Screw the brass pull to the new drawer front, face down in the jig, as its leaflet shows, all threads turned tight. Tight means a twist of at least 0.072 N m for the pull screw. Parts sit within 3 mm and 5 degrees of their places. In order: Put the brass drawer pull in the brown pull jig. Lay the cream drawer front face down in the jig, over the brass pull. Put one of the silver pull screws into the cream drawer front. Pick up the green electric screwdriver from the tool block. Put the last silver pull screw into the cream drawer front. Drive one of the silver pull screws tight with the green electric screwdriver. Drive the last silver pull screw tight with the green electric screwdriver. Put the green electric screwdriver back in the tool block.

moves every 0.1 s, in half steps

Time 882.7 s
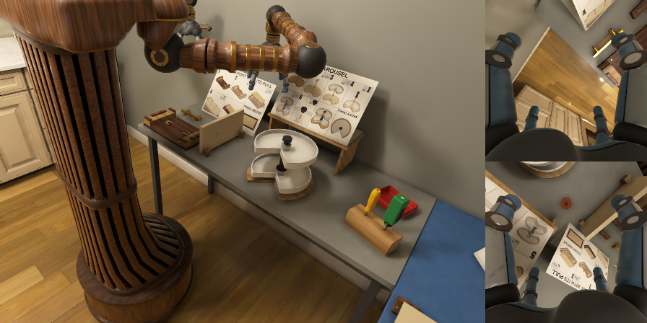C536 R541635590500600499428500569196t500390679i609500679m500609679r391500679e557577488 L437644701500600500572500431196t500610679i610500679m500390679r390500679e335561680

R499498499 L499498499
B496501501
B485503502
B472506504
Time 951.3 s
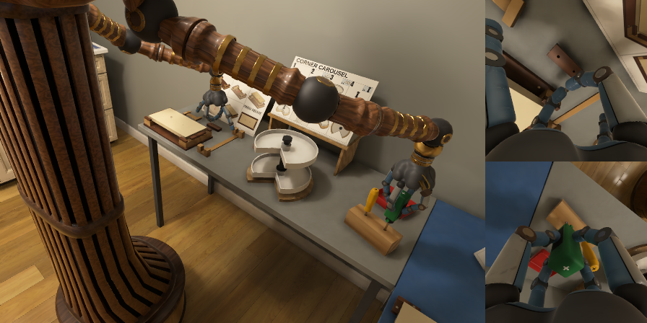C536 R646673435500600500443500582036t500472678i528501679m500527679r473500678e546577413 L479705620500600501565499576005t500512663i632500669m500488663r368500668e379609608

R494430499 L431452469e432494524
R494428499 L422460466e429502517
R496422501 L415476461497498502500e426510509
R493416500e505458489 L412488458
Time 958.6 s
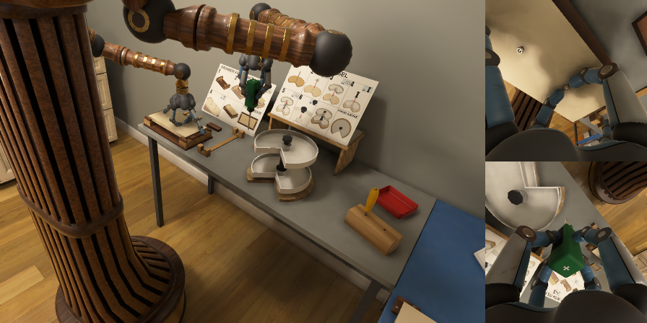C536 R520627534500600500424500565035t500472678i528501679m500527679r473500678e556557436 L440707603500600500564500577020t500520663i646500657m500481663r355500658e338616609

R459510532t498521489 L495476503
R437518550t498521489 L488466511
R423524562t498521489e502518600 L471462529r499500500
R416526569t498521489e498520608 L451462552
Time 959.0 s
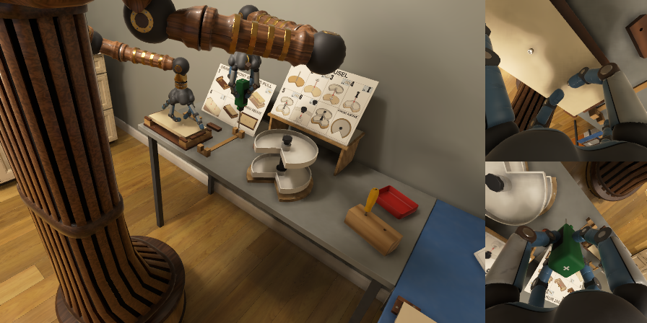C536 R509631544500600500424500565035t500472678i528501679m500527679r473500678e556560452 L438700606500600500564500577020t500520663i646500657m500481663r354500657e335613611

R413526568t498521489e492522609 L434464571
R413526568503500501500t498521489e484528608 L425468585
R413526568t498521489e476528608 L420468588
R415528567t498521489e469528611 L418470589
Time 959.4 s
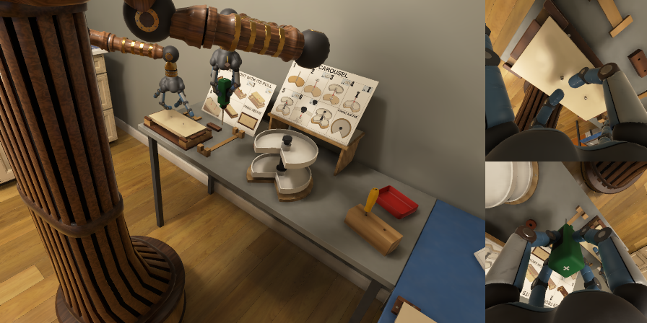C536 R490638560500600501424500565035t500472678i528501679m500527679r473501678e553565477 L422693624500600500564500576020t500520663i646500657m500481663r354500657e320605613

R417526566t498521489r529502483e464526607 L419470591
R417526566t498521489e459528600 L419470591500502500500
R419526567t498521489i467500480e454524596 L420468593
R422526563t498521489e453522587 L421468590
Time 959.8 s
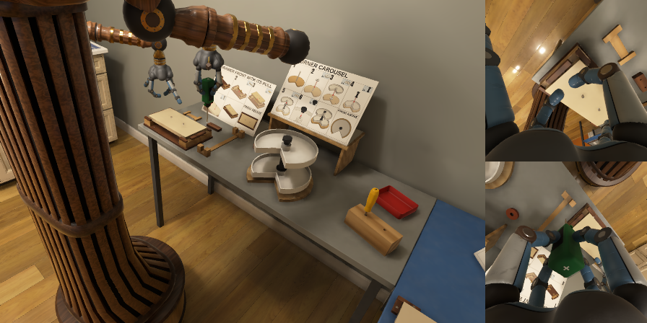C536 R472645576500600500424500565035t500472678i528501679m500527679r473500678e544571500 L405686645501600500565500576020t500520663i646500657m500481663r354500657e306596613

R428524558t498521489e452522579 L420468588
R433522555t498521489e450518572 L421468590
R434520552t498521489e449514568 L423468586
R435520551t498521489e447514565 L428470583
